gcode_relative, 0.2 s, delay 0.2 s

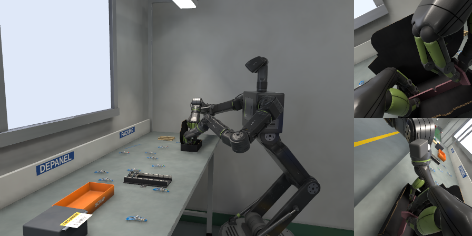R 426 -53 91, 0 2 -100, 33 94 1, 0, tips 15 38 124, 23 51 125, 5 52 124, -11 42 56, -22 42 51. L 474 26 29, 2 -28 -96, -96 26 -10, 0, tips 16 -38 124, 24 -51 126, 6 -52 125, -10 -43 56, -22 -42 51. Base. Camera 664 1716 444, -6 -99 -14, -100 6 1

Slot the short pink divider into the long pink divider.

T1 G91 G1 X3.5 Y10.4 Z-3.7
T2 G91 G1 X0.0 Y0.0 Z0.0 A0.0 B0.0 C0.0 S0.4
